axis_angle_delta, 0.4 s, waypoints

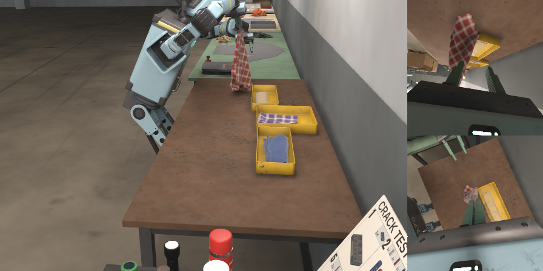R 429 -78 413, 23 47 -85, 97 -21 15, 2. L 465 186 223, 18 -76 -63, 98 18 6, 50. Base. Camera 517 -2447 701, -11 92 -37, 99 12 -1

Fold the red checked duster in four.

right position: -0.1 -4.8 4.2; rotation: -0.75 -0.65 -0.08 9.4; gripper: 0.0
left position: -1.0 -4.0 -1.4; rotation: -0.85 0.03 0.52 10.0
base: 0.0 0.0 0.0
